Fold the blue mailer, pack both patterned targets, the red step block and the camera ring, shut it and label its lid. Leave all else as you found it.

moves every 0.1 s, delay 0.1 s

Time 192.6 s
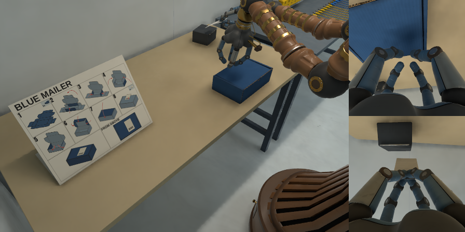C543 R563644602424540552437435458000t500490676i509500678m500510678r490500678e669604476 L557651505489598514476511404030t500525679i524500679m500475678r475500679e607606402

R508497450500502500500 L495500497498518500500
R508498450500502500500i465499472 L495500498498518500500
R508497450500502500500 L495500497497518500500
R509498450500502500500 L496500497497517500500
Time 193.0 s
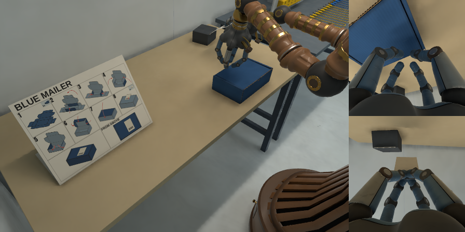C543 R566642581427540555435435461000t500490676i509500678m500510678r490500677e688610464 L555651504493599513449507414030t500525679i524500679m500475678r475500679e605606403

R509498451500502500500 L497500497498517500500
R509499450500502500500r534501473 L496500497498517500500
R509500449500502500500m502468475 L495500497497517500500
R509501450500502500500 L495500497497518500500
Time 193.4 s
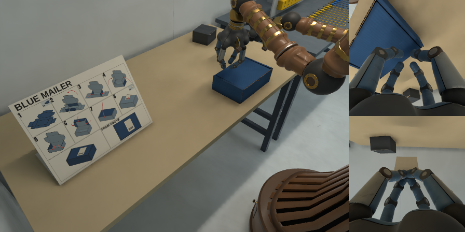C543 R570641560429541558433435464000t500490676i509500678m500510678r490500677e708611463 L553652503496599510428504431030t500525679i524500679m500475678r475500679e603605405

R509500450499502500500i464498472 L496500497498518500500
R510501449499502499500e524497498 L496500496498517500500
R511502450500502499500m502468476e521497499 L496500496497517500500
R510502450500502499500e518497497 L496500497497517500500
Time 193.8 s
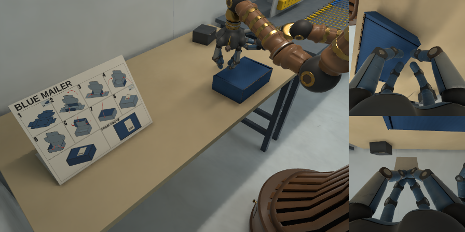C543 R575641538432542560431436467000t500490676i509500678m500510678r490500677e721610461 L551652501498600507412502453030t500525679i524500679m500475678r475500679e600604407

R510503450499503499500e515497496 L496500498498518500500
R511505449499503499500 L495500497498518500500
R511507449500503499500 L495500496497518500500
R511508453r534502473 L496500497497517500500
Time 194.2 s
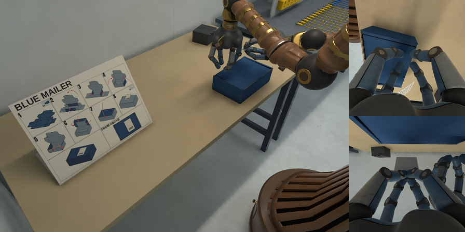C543 R579642517435543562429436470000t500490676i509500678m500510678r490500677e729608459 L549652500500600503402501478030t500525679i524500679m500475678r475500679e598603408

R510508459500502500500i464498471 L497500497498515500500
R506506474 L498500498499510500500
hold
R501501498t500519487i466498474m503471479r532502475
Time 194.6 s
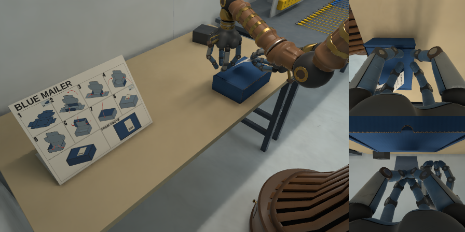C543 R583645500436543564428436472000t500490676i509500678m500510678r490501677e732607458 L547653499500600500400500501030t500525679i524500679m500475678r475500679e596602410

R501500499t500514491i473498481m503478486r525502482
hold
hold
R501500499t500514491 L501499499
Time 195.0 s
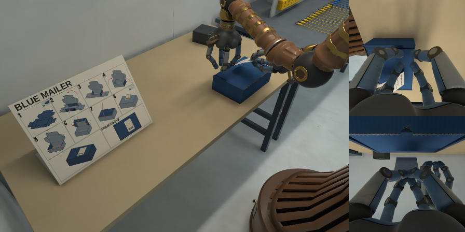C543 R583645500436543564428436472001t500490676i509500678m500511678r490501678e732607458 L547653499500600500400500501030t500525679i524500679m500475678r475500679e596602410

R501501499 L501498499
R500501500
hold
hold
